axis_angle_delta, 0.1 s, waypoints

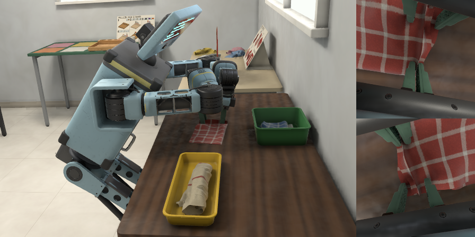R 370 91 15, 13 -5 -99, -13 -99 3, 36. L 458 82 15, -13 2 -99, 14 99 0, 5. Base. Camera 479 -1534 645, -13 93 -35, 99 12 -6

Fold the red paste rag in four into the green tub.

right position: 0.1 0.0 -0.4; rotation: -0.99 0.09 -0.11 0.7; gripper: 3.6
left position: 0.0 0.0 -0.3; rotation: -0.25 0.13 0.96 0.4; gripper: 0.4
base: 0.0 0.0 0.0
